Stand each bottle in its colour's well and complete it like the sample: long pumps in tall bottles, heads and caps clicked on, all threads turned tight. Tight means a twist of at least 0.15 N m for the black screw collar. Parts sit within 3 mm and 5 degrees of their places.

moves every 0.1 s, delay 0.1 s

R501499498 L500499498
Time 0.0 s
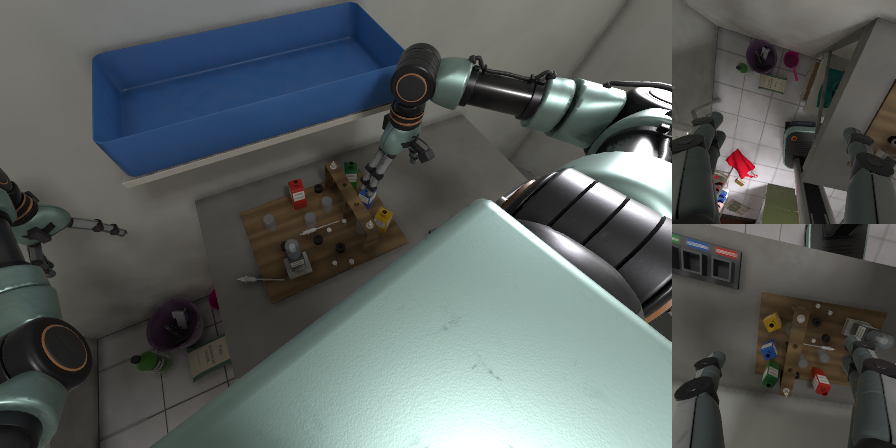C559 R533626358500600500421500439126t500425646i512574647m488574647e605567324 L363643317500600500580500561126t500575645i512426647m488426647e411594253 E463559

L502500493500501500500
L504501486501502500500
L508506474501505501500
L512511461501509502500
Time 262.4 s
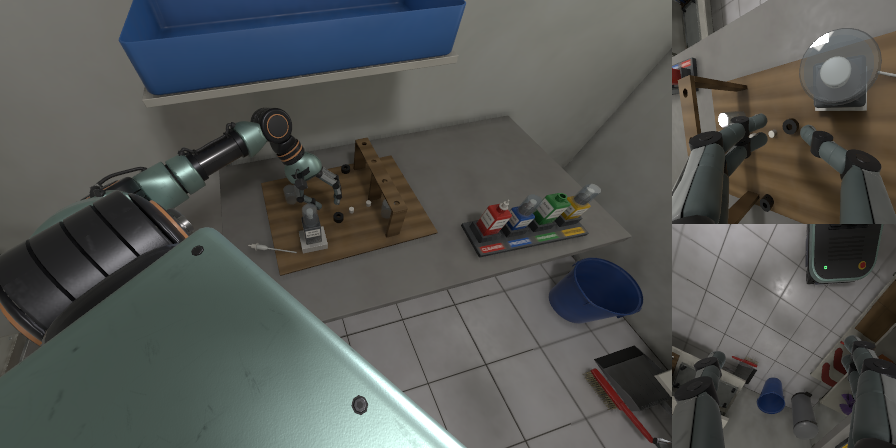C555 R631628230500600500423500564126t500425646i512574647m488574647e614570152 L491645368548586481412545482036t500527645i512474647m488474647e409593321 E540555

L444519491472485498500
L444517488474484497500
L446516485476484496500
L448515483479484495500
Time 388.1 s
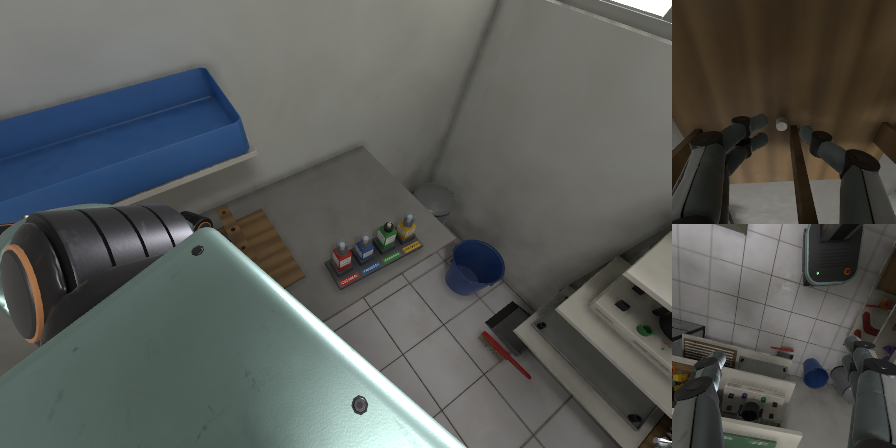C555 R631627230500600500423500564126t500425646i512574647m488574647e614571152 L418706357513598512451496587034t500526645i512475646m488475646e393590298 E540555

hold
hold
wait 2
L501500499
hold
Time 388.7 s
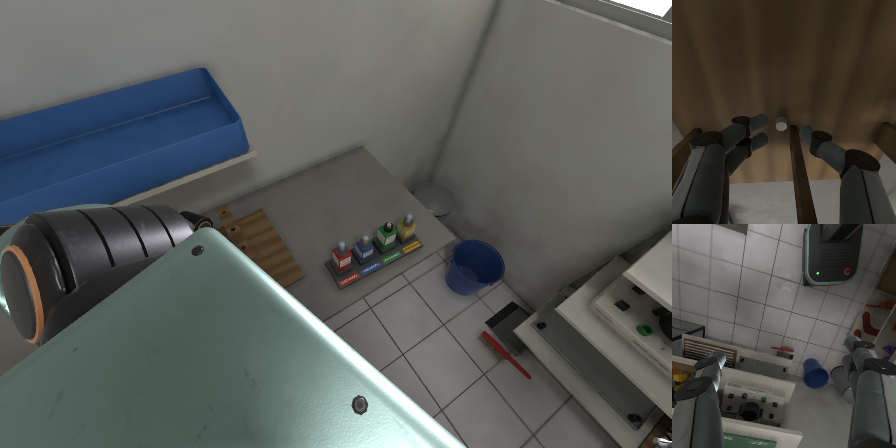C555 R631627230500600500423500564126t500425646i512574647m488574647e614571152 L419706358513598512450496587034t500526645i512475646m488475646e393591298 E540555

hold
hold
Lt500496500i500504500m500505500
hold
Lt500496500i500504500m500505500
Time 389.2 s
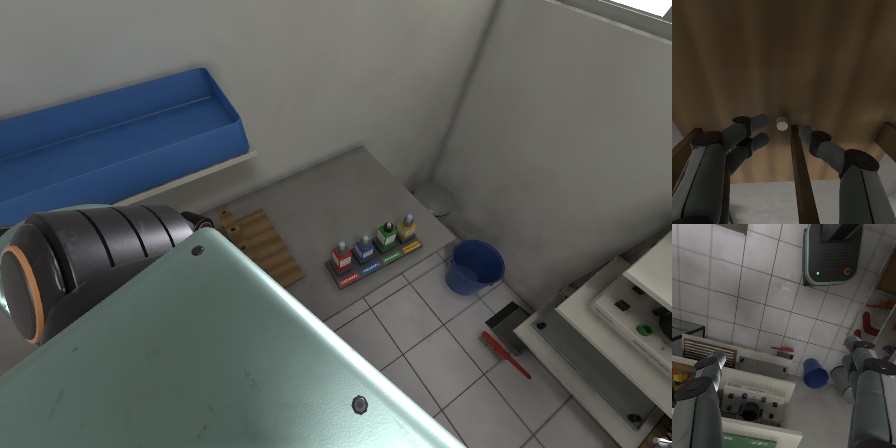C555 R631627230500600500423500564126t500425646i512574647m488574647e614571152 L419706357513598512450496587032t500525645i512476646m488476646e394591298 E540555

Lt500496500i500504500m500504500
Lt500499500i500501500m500501500
Lt500495499i500504499m500504499
Lt500499500i500501500m500501500
Lt500495499i500503499m500504499
Lt500500501i500500501m500500501
Lt500496499i500503499m500503499
L501503499t500502501i500500501m500499501
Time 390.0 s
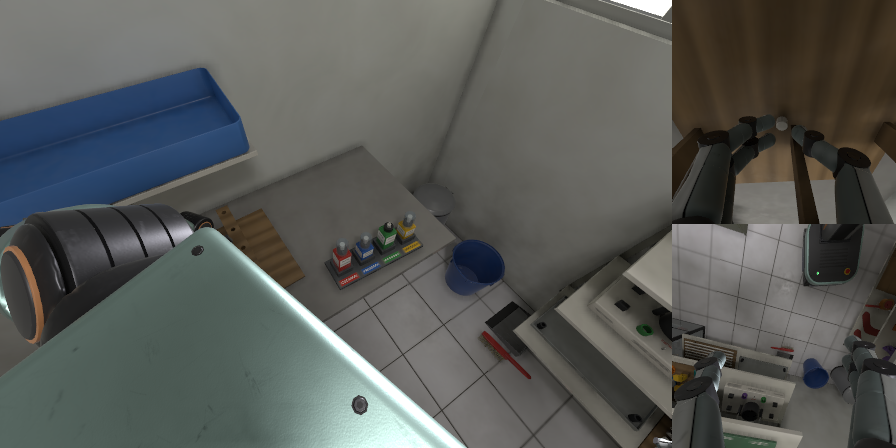C555 R631627230500600500423500564126t500425646i512574647m488574647e614571152 L419706357513598512450496587017t500517645i512482646m488484646e394591298 E540555

L502510499
L503515500500499501500
L502516500
L502511501
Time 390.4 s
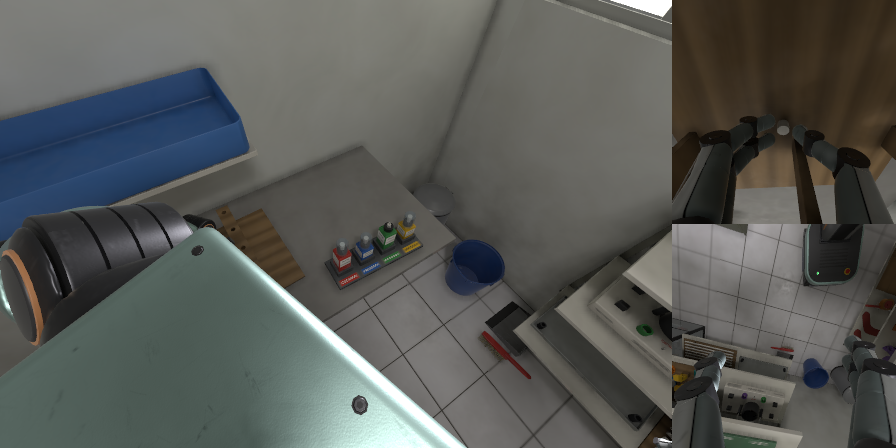C555 R631627230500600500423500564126t500425646i512574647m488574647e614571152 L420709357513598512450496587018t500518645i512482647m488483647e396596297 E540555

hold
hold
L499502500
hold
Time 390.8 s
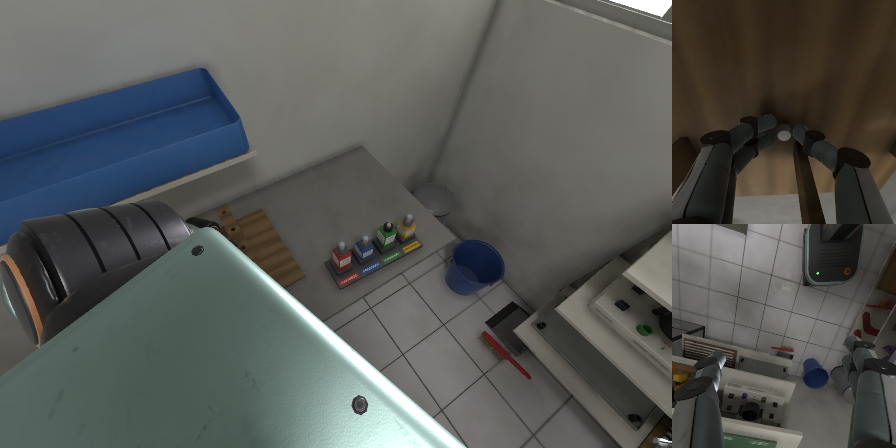C555 R631628230500600500423500564126t500425646i512574647m488574647e613571152 L420713358512599512450496586018t500519646i512483646m488483647e398600296 E540555

hold
Lt500491497i500497499m500508497
hold
L499501500t500491497i500497499m500508497
Lt500493498i500495500m500508497
Li500493502
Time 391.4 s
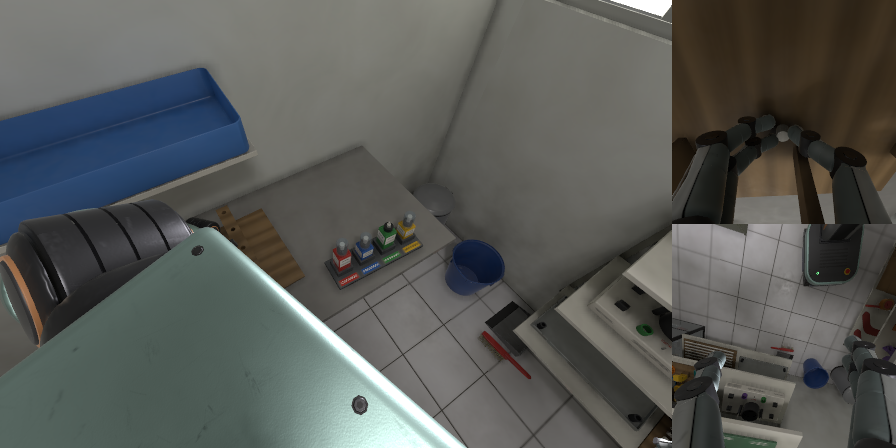C555 R631627230500600500423500564126t500425646i512574647m488574647e614571152 L420713358512599512450496586011t500512644i512482644m488487645e399600296 E540555

Lt500494499i500492502
Li500492502
Li500492502
Li500492502
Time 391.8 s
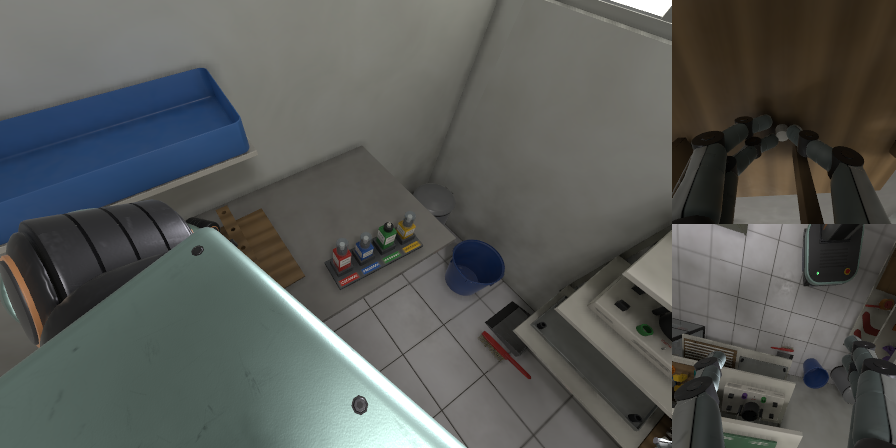C555 R631627230500600500423500564126t500425646i512574647m488574647e614571152 L420713358512599512450495586012t500511645i512479645m488487645e399600296 E540555

hold
hold
L498487498
L496474496
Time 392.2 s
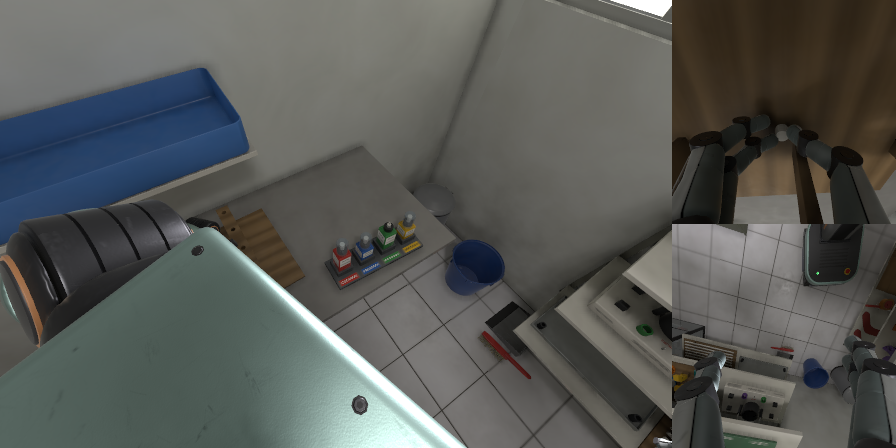C555 R631627230500600500423500564126t500425646i512574647m488574647e614571152 L420713358512599512450495586012t500511645i512477645m488487645e399600296 E540555

L494467495i500501500
L492471492i500502500
L487492488
L482514485
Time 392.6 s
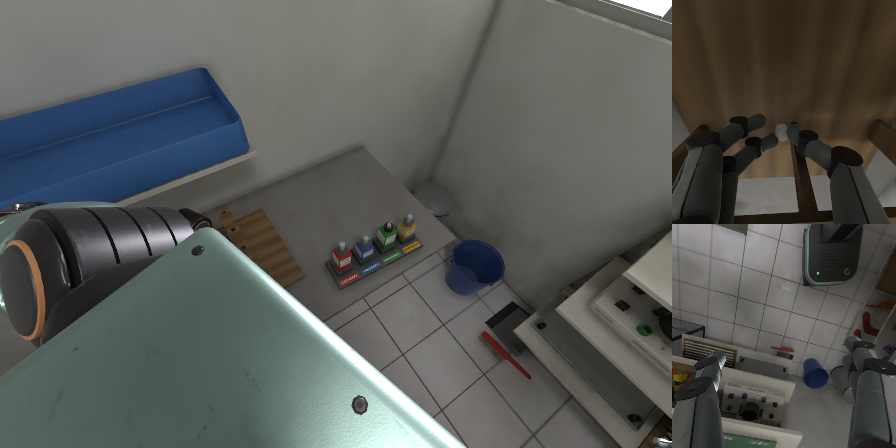C555 R631627230500600500423500564126t500425646i512574647m488574647e614571152 L418702356512599513450495586014t500511645i512473646m488487645e391584301 E540555

L485522487
L491519492
L497511496
hold
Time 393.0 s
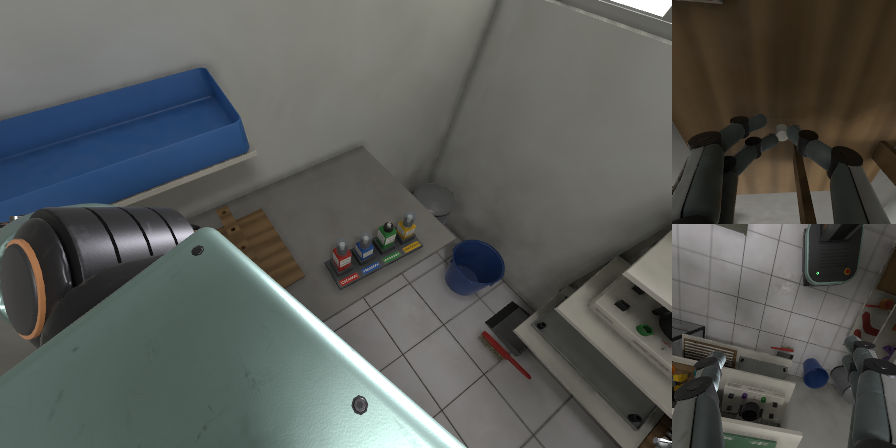C555 R631627230500600500423500564126t500425646i512574647m488574647e614571152 L413708352512598512450495586014t500511645i512474646m488487645e392589296 E540555

L500500500
hold
hold
L499501500
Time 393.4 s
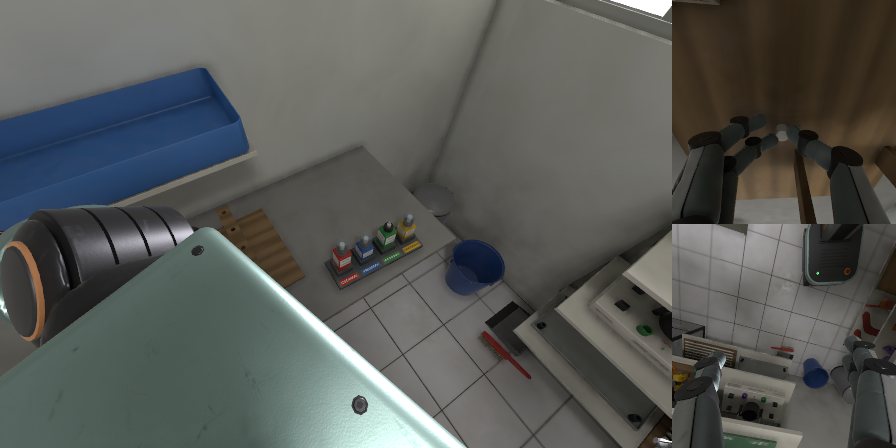C555 R631627230500600500423500564126t500425646i512574647m488574647e614571152 L412710351512599512450495586014t500511645i512474646m488487645e392591295 E540555

L499502501501500500500
L500504500
L500505499
L500505499
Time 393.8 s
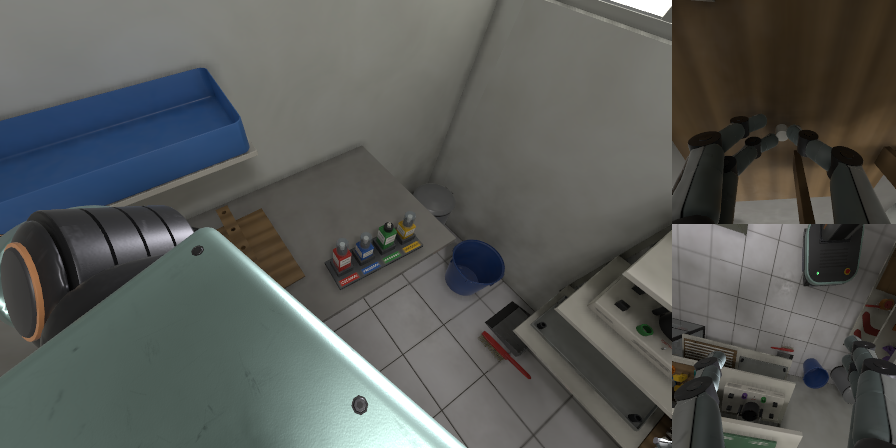C555 R631627230500600500423500564126t500425646i512574647m488574647e614571152 L412711352512598513450495586014t500511645i512474646m488487645e393592295 E540555

L500505500
L500506499
L499499499
Li500499501
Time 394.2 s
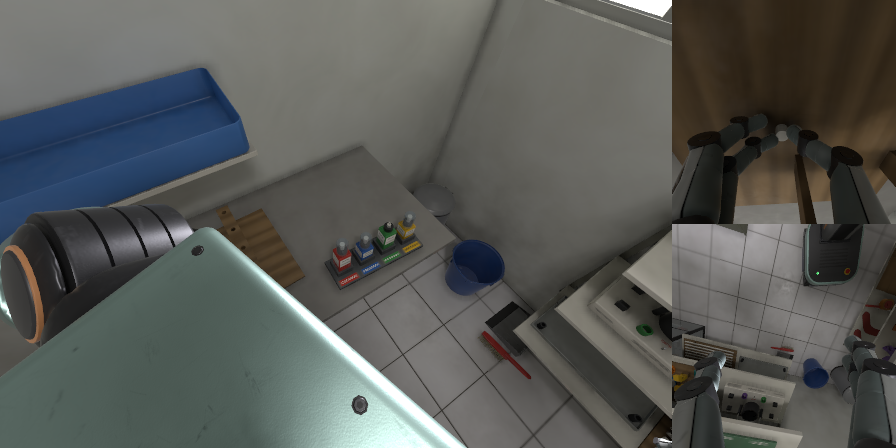C555 R631627230500600500423500564126t500425646i512574647m488574647e613571152 L412713352512598513450495586014t500511645i512475645m488487645e394595294 E540555

Li500498501
Li500499500
hold
Li500501500
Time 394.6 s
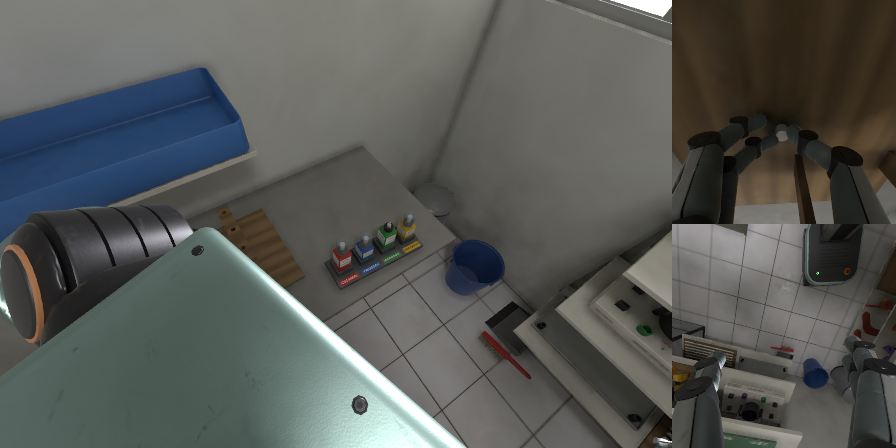C555 R631627230500600500423500564126t500425646i512574647m488574647e614571152 L412712352512598513450495586014t500511645i512473646m488487645e394594294 E540555

Lt500495498m500507497
L499500500t500498499m500503499
L499500500500501500500t500501500i500499500m500499500
Lt500502500i500497500m500498500
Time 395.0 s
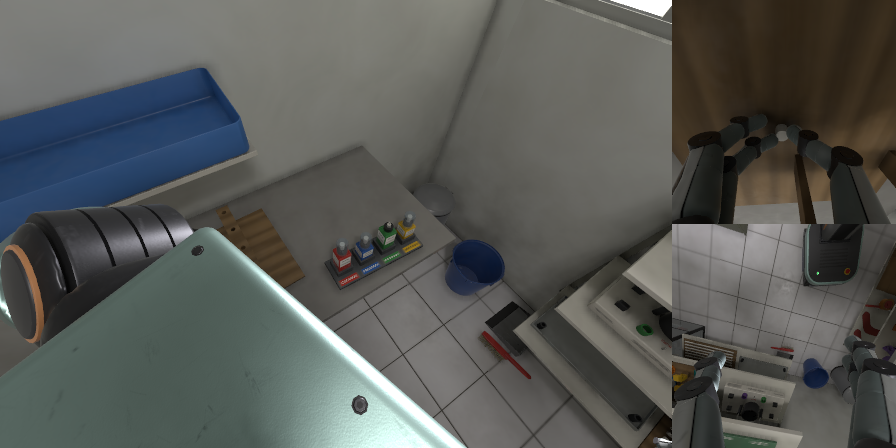C555 R631627230500600500423500564126t500425646i512574647m488574647e614571152 L412712352512598513450495586014t500511645i512474646m488486646e394594294 E540555

L499499500500500500500t500503500i500496500m500497500
L499491499500501501500t500504500i500494500m500496500
L498481498499503502500t500514500i500489500m500489500
L501479500495510506500t500514500i500493500
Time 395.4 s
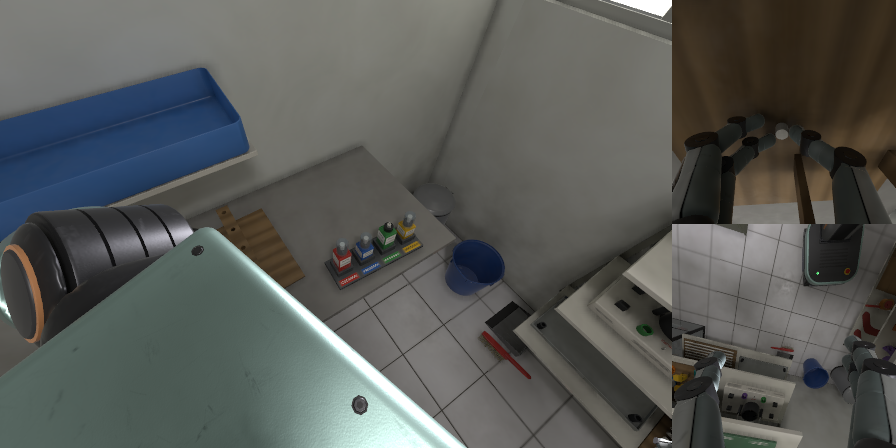C555 R631627230500600500423500564126t500425646i512574647m488574647e614571152 L412712352512598513450495587020t500514645i512471646m488484646e393593295 E540555

L505483503491516510500i500498500m500492500
L506493505492515509500i500504501m500496501
L504502504495509505500i500506501
L501505501498504502500i500507500
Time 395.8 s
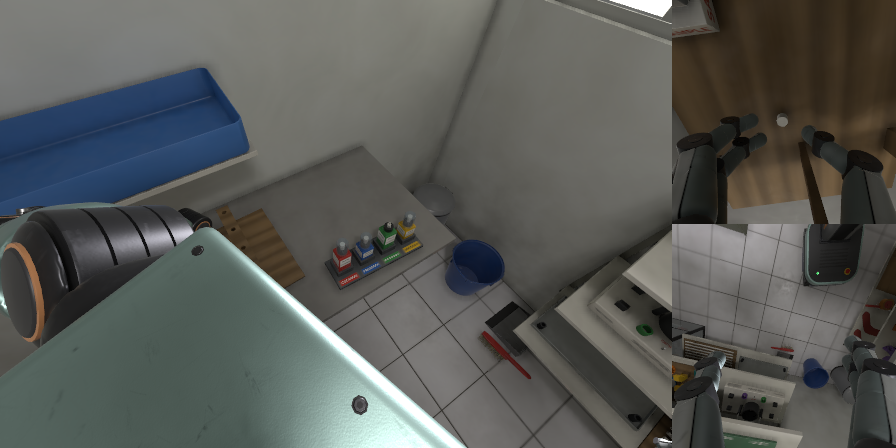C555 R631627230500600500423500564126t500425646i512574647m488574647e614571152 L413705353502600502467498594042t500528645i512465646m488473646e393589300 E540555

hold
hold
L500499499500500500500
hold
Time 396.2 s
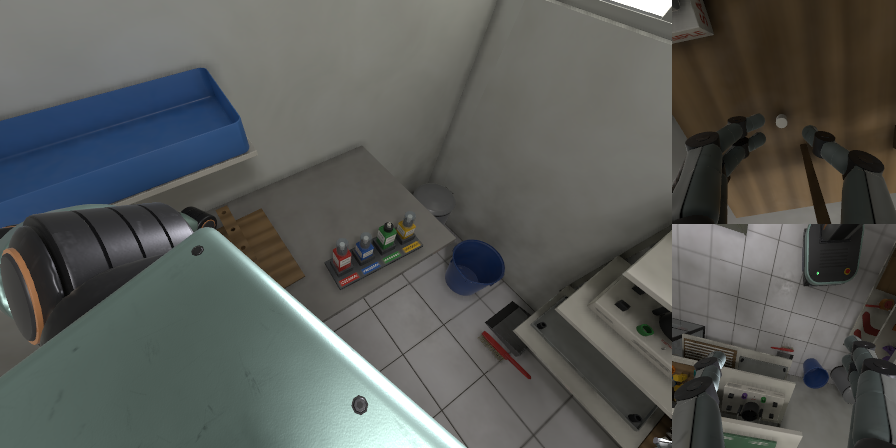C555 R631627230500600500423500564126t500425646i512574647m488574647e614571152 L413706353500600500471500596040t500529645i512471646m488472647e394592299 E540555

hold
Lt500499500i500502500m500503500
Lt500490500i500510500m500505500
Lm500505500
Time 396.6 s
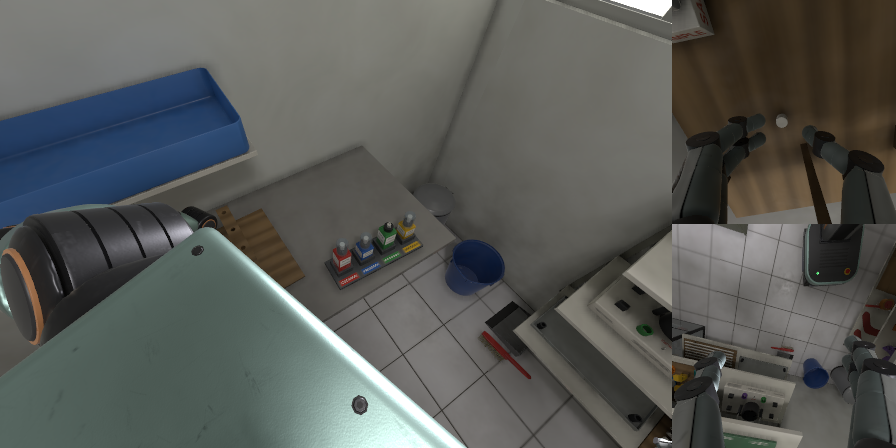C555 R631627230500600500423500564126t500425646i512574647m488574647e614571152 L413706353500600500471500596039t500529645i512472646m488473647e394592299 E540555

Lt500496500i500505500m500505500
Lt500498500i500503500m500505500
Li500501500m500501500
Lt500495499i500503499m500502499
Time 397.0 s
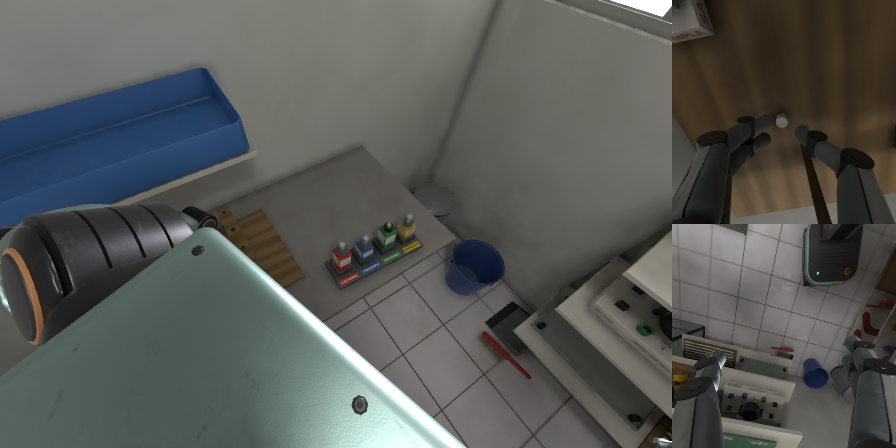C555 R631627230500600500423500564126t500425646i512574647m488574647e614571152 L414706353500600500471500596024t500521645i512480646m488479647e394592299 E540555

Lt500499500i500501500m500501500
Lt500496499i500504499m500505499
L500506500t500501500i500499500m500499500
L501514500t500497499i500502499m500502499
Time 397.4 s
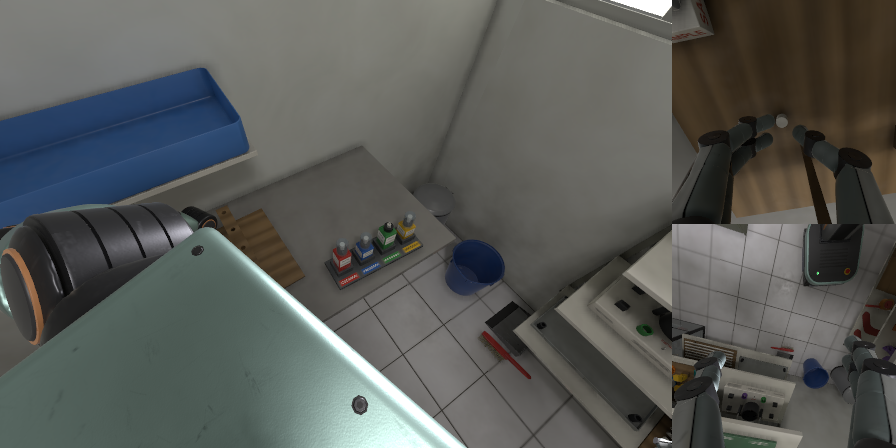C555 R631627230500600500423500564126t500425646i512574647m488574647e614571152 L413706353500600500471500596020t500518645i512482646m488480646e394592299 E540555

L501518499t500502501i500499501m500500501
L500516499
L500510499
hold
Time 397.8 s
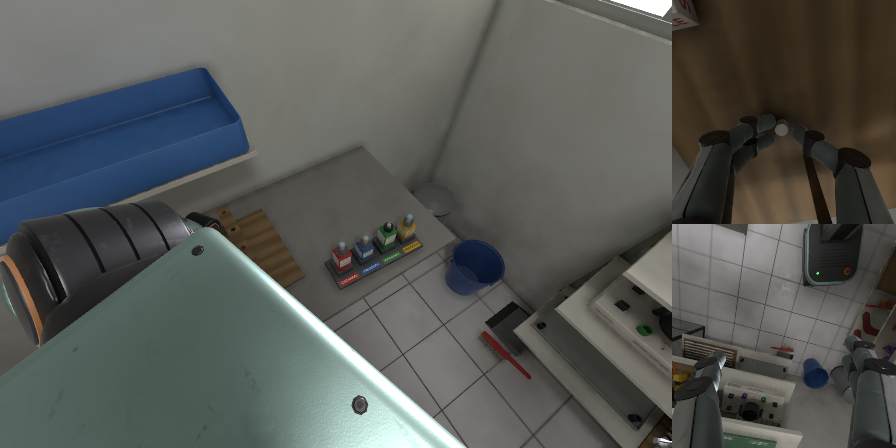C555 R631627230500600500423500564126t500425646i512574647m488574647e614571152 L414713353500600500471500596019t500518645i512482646m488482647e399600297 E540555

hold
Lm500499500
Lt500498500i500502500m500502500
L500500500t500496500i500504500m500504500
L500498500
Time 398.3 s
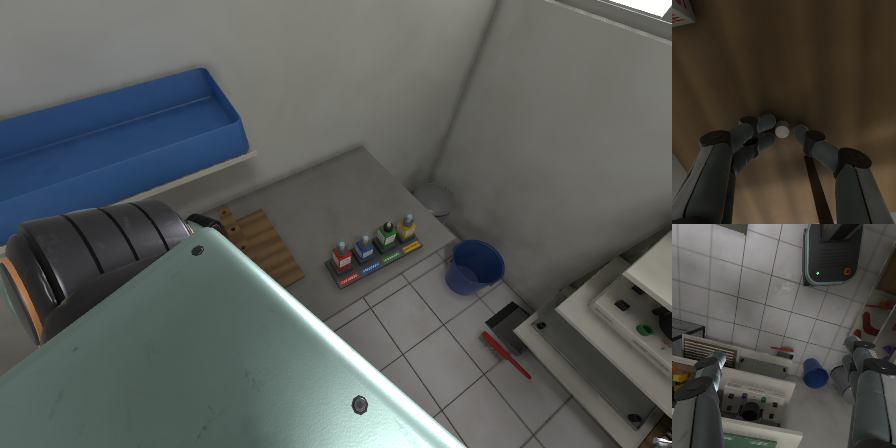C555 R631628230500600500423500564126t500425646i512574647m488574647e614571152 L414713353500600500471500596019t500519645i512483646m488483646e399600297 E540555

Lt500496500i500504500m500505500
Lt500496500i500504500m500505500
Lt500499500i500501500m500501500
Lt500496499i500504499m500503499
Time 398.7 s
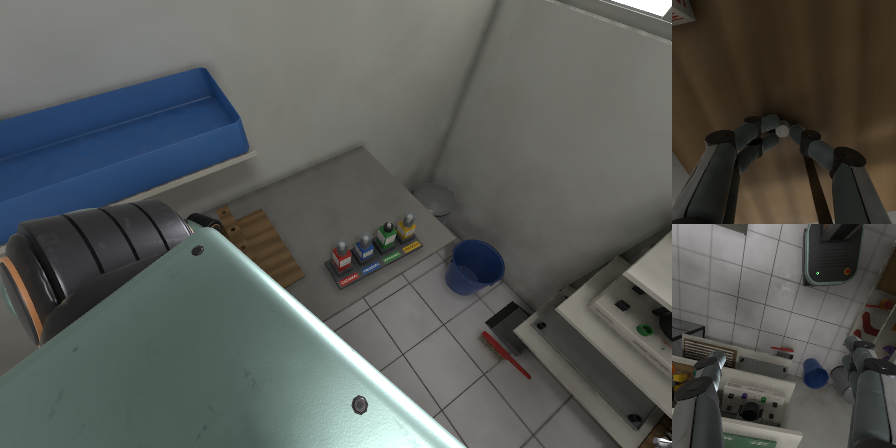C555 R631627230500600500423500564126t500425646i512574647m488574647e614571152 L414713353500600500471500596010t500514645i512487646m488487646e399600297 E540555

Lt500495497i500504498m500503498
Lt500496498m500502499
Lt500496498i500505498m500503499
L500498499t500495498i500506498
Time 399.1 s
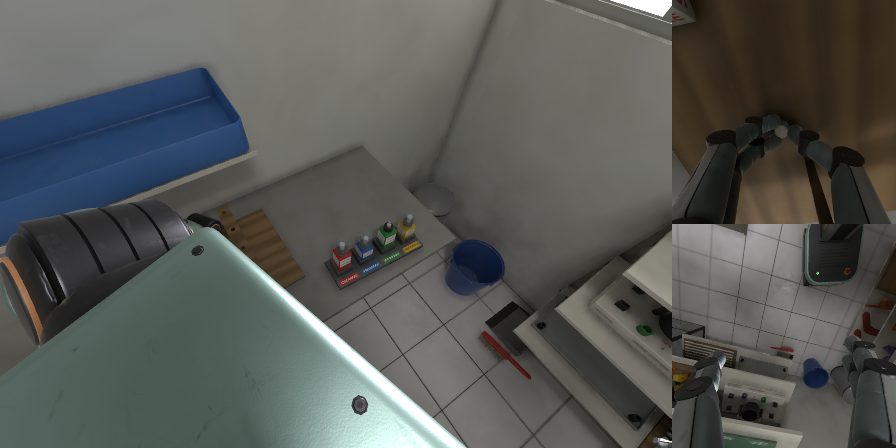C555 R631627230500600500423500564126t500425646i512574647m488574647e614571152 L414713353500600500471500596006t500512644i512488646m488490645e399600297 E540555

L500490497500500501500t500494498i500507498m500503499
L502480495500500503500
L508468487500499506500
L515460477499499509500
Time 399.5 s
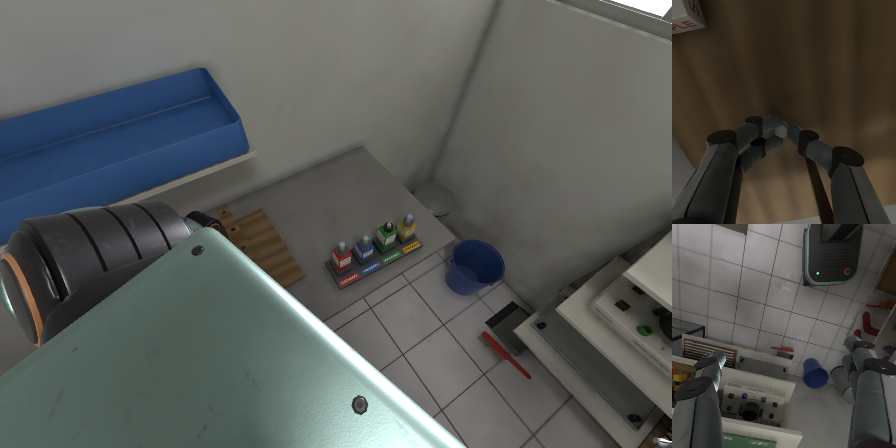C555 R631627230500600500423500564126t500425646i512574647m488574647e614571152 L414709352498600500471499596004t500511644i512488646m488492645e396596297 E540555

L522456468498500511500t500494498i500508497
L528455465498500512500t500493498m500503499
L534457468499499510500t500492497i500509497m500504499
L540458472500499507500t500491496i500510496
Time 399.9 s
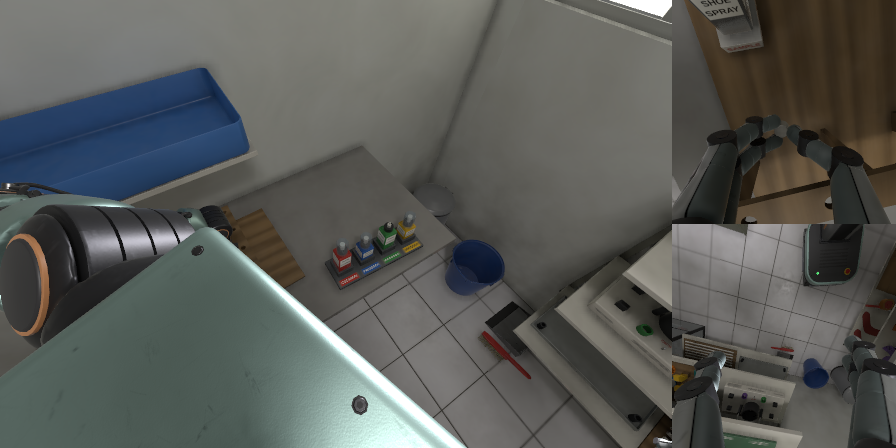C555 R631627230500600500423500564126t500425646i512574647m488574647e614571152 L421694343486599499471496596004t500511644i512488646m488492645e390578305 E540555

L547464484500499502500m500505498
L552471498501499497500i500511496
L555478510502499492500
L556483517502500489500
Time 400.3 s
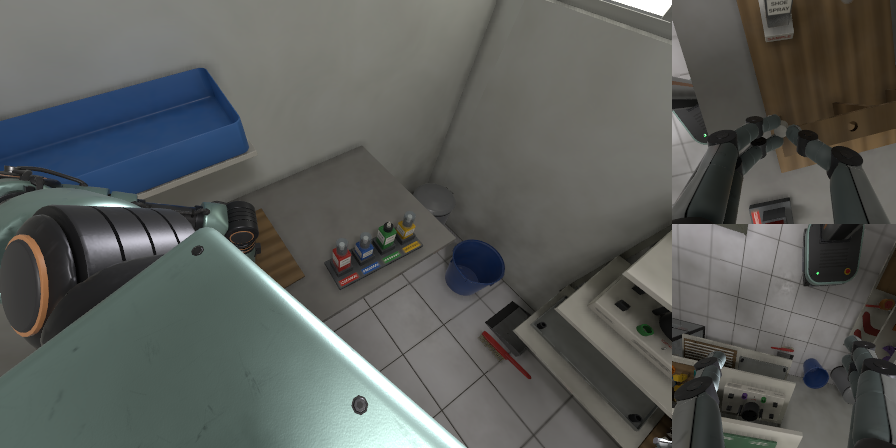C555 R631627230500600500423500564126t500425646i512574647m488574647e613571152 L441677334479598500470494595003t500511644i512488647m488492645e391579307 E540555

L557487523501500488500t500493497i500510496m500503499
L556490526500500489500t500494498i500509497
L557491528499501489500t500495498i500508497m500501500
L556492528499502490500
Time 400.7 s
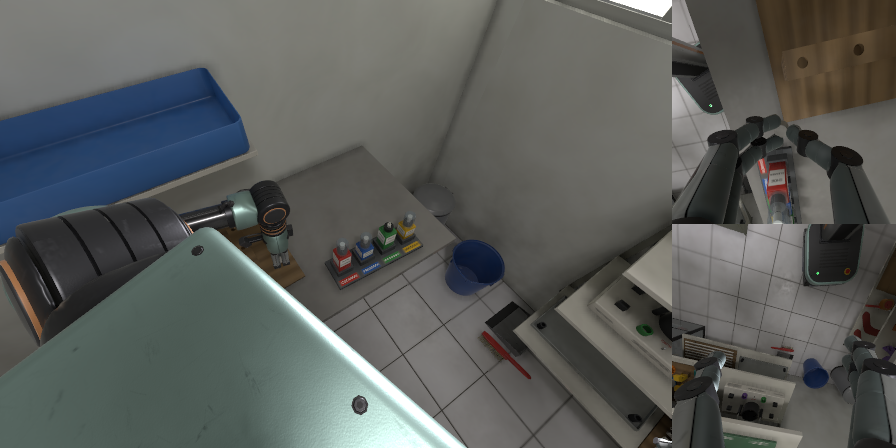C555 R631627230500600500423500564126t500425646i512574647m488574647e614571152 L463672342493600501469497595003t500511645i512488647m488492645e402601301 E540555

L556492528499502492500
L555493526499502494500
L555495526499502495500m500502499
L555497526499502496500t500494498
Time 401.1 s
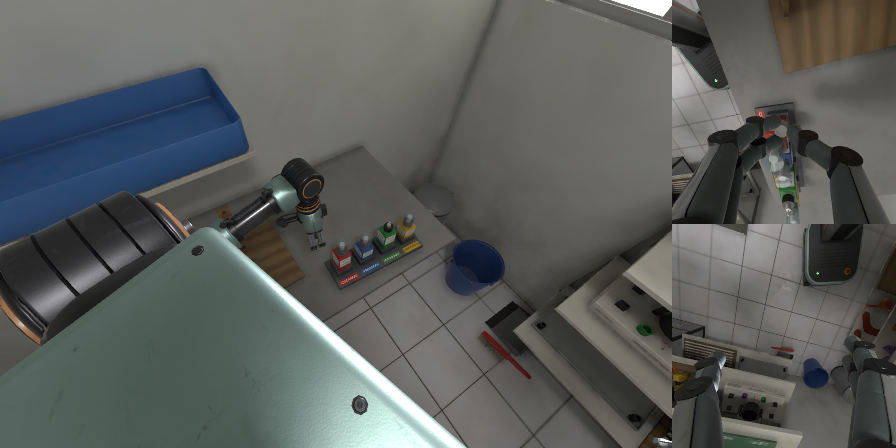C555 R631627230500600500423500564126t500425646i512574647m488574647e613570152 L489668355507600499471503596004t500511645i512488647m488492646e428620302 E540555

L556499525499502498500t500493497i500509496m500503499
L557500525499502499500t500492497i500510496m500504499
L558502524500502501500
L558503523500502502500t500491497
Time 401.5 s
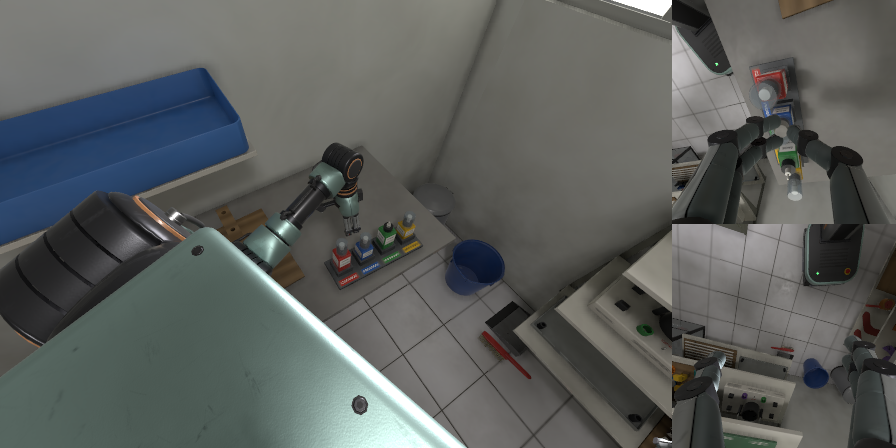C555 R630627230500600500423500564126t500425646i512574647m488574647e613570152 L513668366510599496475507596004t500511645i512489646m488492645e458624307 E540555

L554503521501502504500
L547503519501502505500t500492497m500503499
L534505513501502505500t500493497i500508497m500502499
L519505508501501504500t500494497
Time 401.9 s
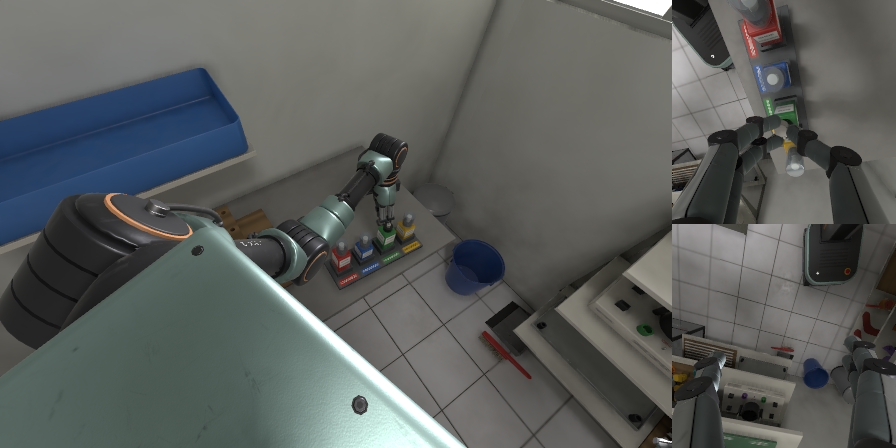C555 R630628230500600500423500564126t500425646i512574647m488574647e613570152 L534669374506600495477506597003t500511645i512489647m488493646e484614315 E540555

L506504503i500507497m500501499
Lt500497499i500506498m500499500
Lm500500499
Lt500496498i500507497m500501499
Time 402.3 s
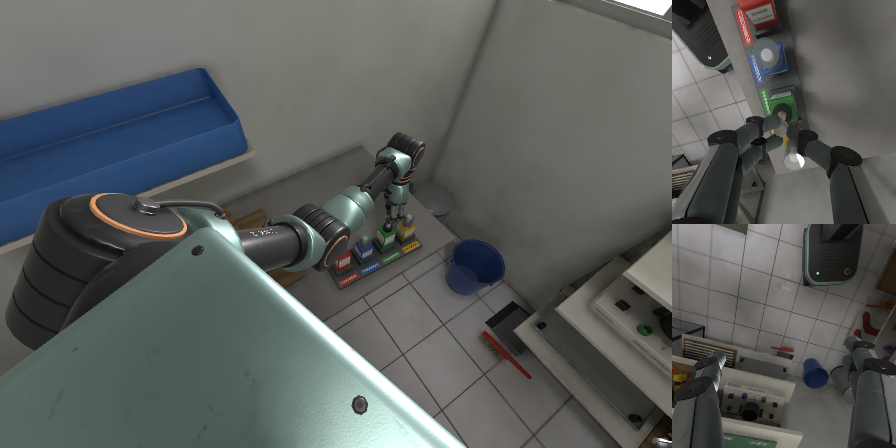C555 R630628230500600500423500564126t500425646i512574647m488574647e613570152 L541671377501600495478505598004t500511645i512488647m488492646e491609318 E540555

Lt500495498
Li500508497m500501500
Lt500494498m500502500
L497499500i500508497
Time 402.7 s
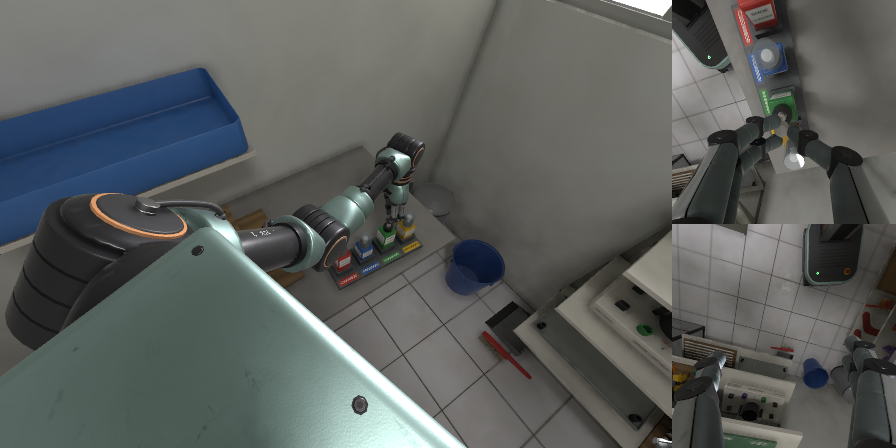C555 R630628230500600500423500564126t500425646i512574647m488574647e613570152 L541671377501600495478505597004t500512645i512489646m488492645e491609318 E540555

hold
hold
hold
Lt500495498i500507497m500501500
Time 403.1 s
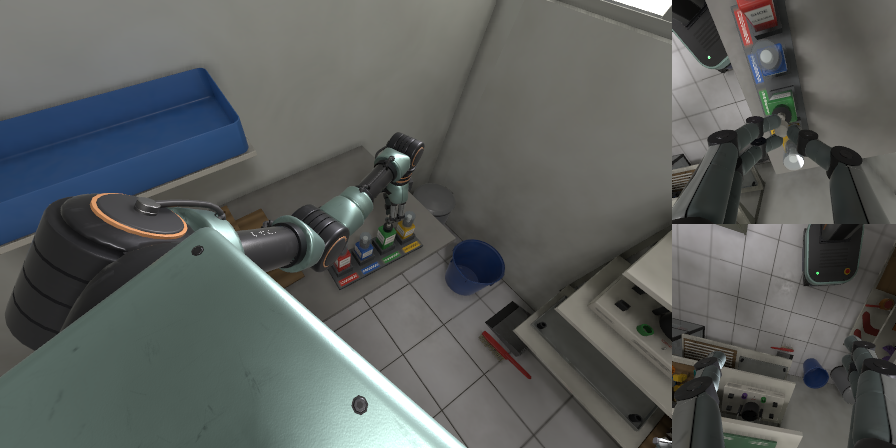C555 R630627230500600500423500564126t500425646i512574647m488574647e613570152 L541671377501600495478505597004t500512645i512489646m488492646e491609318 E540555

L499500499t500493497i500509496m500502499
L500501499501500500500t500491496i500510496m500504498
L501503498t500490496i500511496m500505498
L500504498
